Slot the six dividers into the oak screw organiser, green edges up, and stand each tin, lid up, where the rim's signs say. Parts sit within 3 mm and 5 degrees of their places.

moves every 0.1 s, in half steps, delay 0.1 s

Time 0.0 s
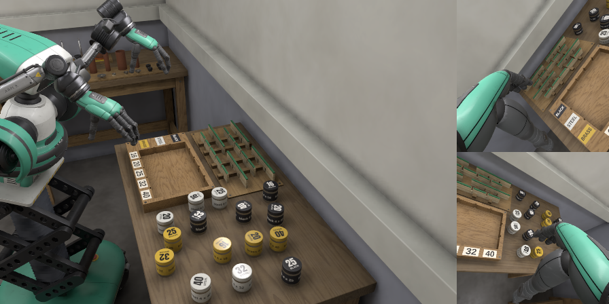C532 R423629472500600500600500496096t515488623i521606624m504606625r487607622l472604602e338603417 L433616563501600499400501504096t515512623i521394624m504394625r487393622l472396602e378607635

hold
R498492500e496490502 L498492500e514506497
R496474500500500498500e485470505 L494474499500500498500e533512493
R494456499e479446510 L494454499e542506486
R494444501e479434512 L494444501500500498500e540498480
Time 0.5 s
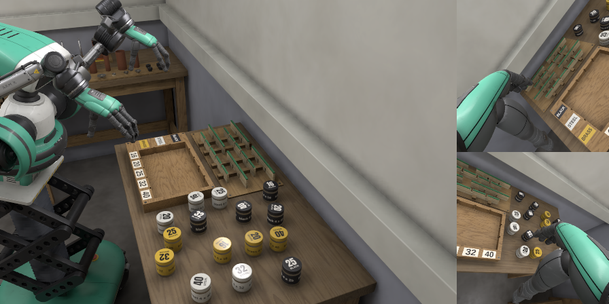C532 R423625472501600500600499496096t515488623i521606624m504606625r487607622l472604602e337601417 L432613562501600499400501504096t515512623i521394624m504394625r487393622l472396602e381608634

R496444500e485432513 L498446500e537494475
R502454500e489436511 L502454500e533496475
R506466501e493442507 L506466499e528498477
R506486499500500502500e498456504 L508484499500500502500e522504482
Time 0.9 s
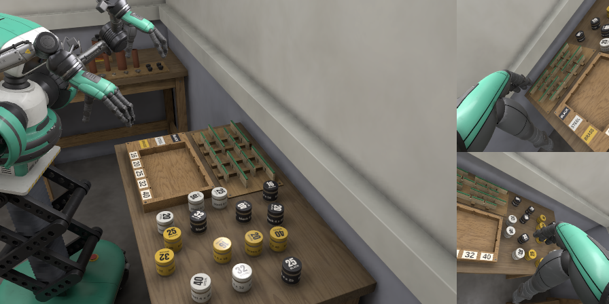C532 R422615472501600500600499496096t515488623i521606624m504606625r487607622l472604602e334588420 L431602563502600499400502504096t515512623i521394624m504394625r487393622l472396602e389607629

R504498498 L506498499e513510491
R502504500 L502506500
hold
hold
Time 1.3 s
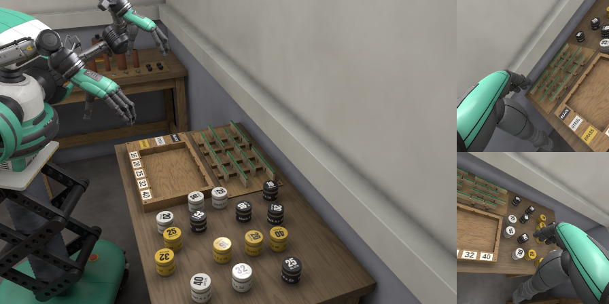C532 R423614472500600500600500496096t515488623i521606624m504606625r487607622l472604602e334582420 L433602563501600499400501504096t515512623i521394624m504394625r487393622l472396602e392609627

hold
B501497505
B503489517
B506477534
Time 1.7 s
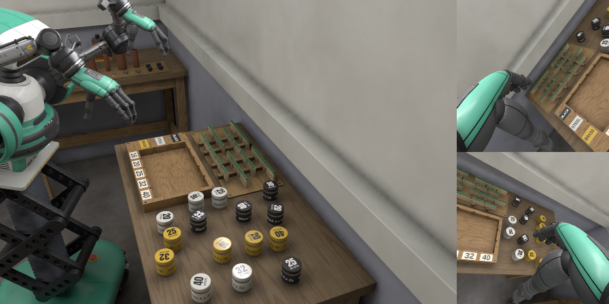C532 R424614473501600500600499497096t515488623i521606624m504606625r487607622l472604602e334582420 L432601563501600499400501503096t515512623i521394624m504394625r487393622l472396602e392608627

B510467550
B513459562
L503498492 B515454570
B515452573
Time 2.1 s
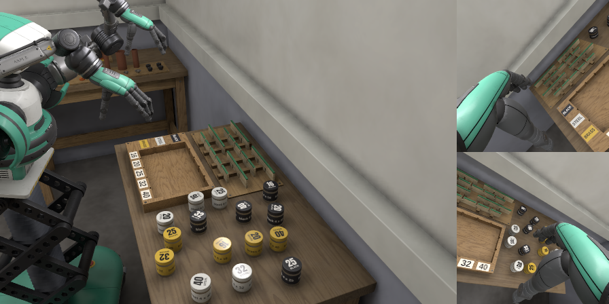C532 R435614475501600500599499512096t515488623i521606624m504606625r487607622l472604602e351582411 L430601565501600499401501488096t515512623i521394624m504394625r487393622l472396602e382608624

B515454570
B513459563
B511467552
B507477537
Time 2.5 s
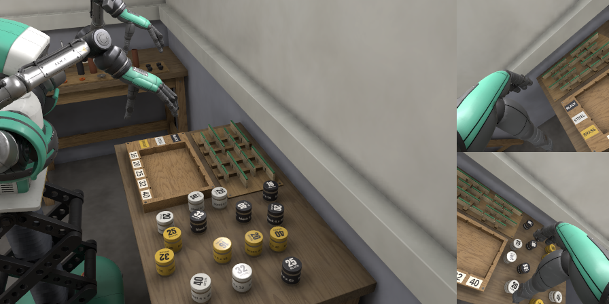C532 R450614479500600500595500530096t515488623i521606624m504606625r487607622l472604602e380582401 L428601567501600500405501470096t515512623i521394624m504394625r487393622l472396602e369608616

B504488519
B501492505
L493498505500500500500 B500485499
B501471499
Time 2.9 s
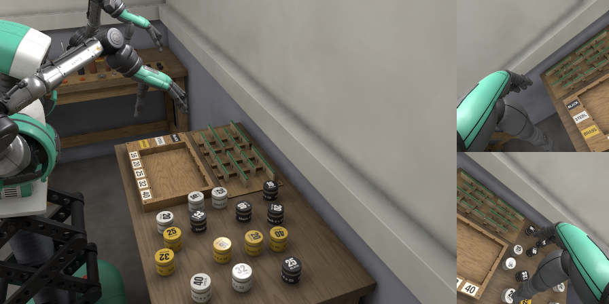C532 R454614482501600500594500535096t515488623i521606624m504606625r487607622l472604602e391582399 L428601569501600499406501465096t515512623i521394624m504394625r487393622l472396602e365608612

B502457500
B503448500
B503444500
B503446500
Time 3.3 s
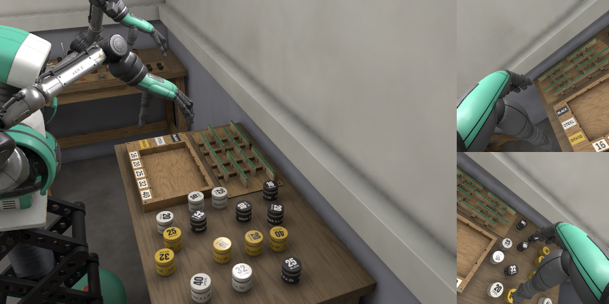C532 R461614465501600500594500535096t515488623i521606624m504606625r487607622l472604602e397582385 L435601551501600500406501465096t515512623i521394624m504394625r487393622l472396602e371608598

B503452500
B502463500
B501476500
hold
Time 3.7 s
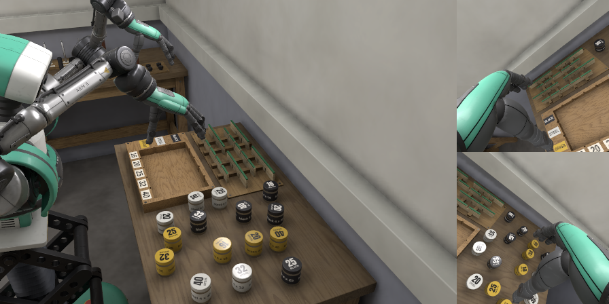C532 R469614447500600500594499535096t515488623i521606624m504606625r487607622l472604602e405582367 L442601534501600500406501465096t515512623i521394624m504394625r487393622l472396602e379608580

hold
hold
R497498506
hold
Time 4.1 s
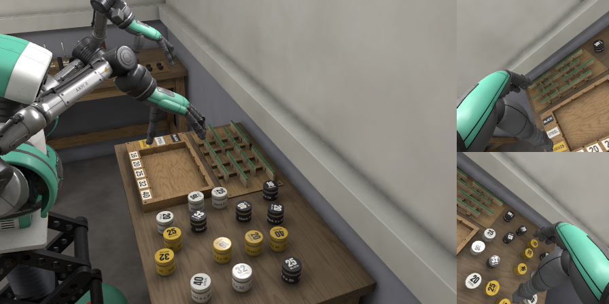C532 R468613448501600500594499535096t515488623i521606624m504606625r487607622l472604602e406582364 L442601535501600500406501465096t515512623i521394624m504394625r487393622l472396602e380608578

hold
hold
hold
hold
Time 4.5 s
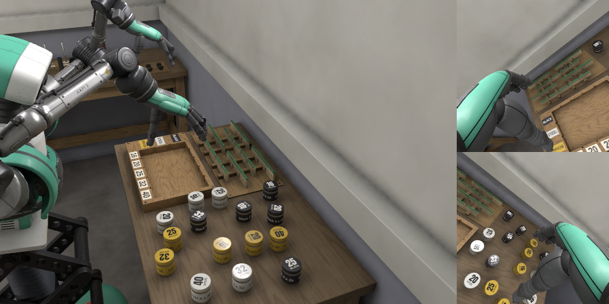C532 R469614447501600500594499535096t515488623i521606624m504606625r487607622l472604602e406582364 L443601534501600500406501465096t515512623i521394624m504394625r487393622l472396602e380608578

hold
hold
hold
Li501500500r500511501l500502501
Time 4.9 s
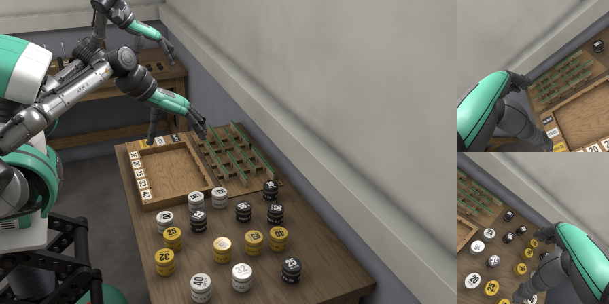C532 R469614447501600500594499535096t515488623i521606624m504606625r487607622l472604602e406582364 L442601534501600500406501465096t515512623i521394624m504394625r487393622l472396602e380608578

Li502500500m501500500r500542494l502524507
Lm502500500r502564467l506554496
Li502500500r503553448l507562468
Lr502525453l504539454
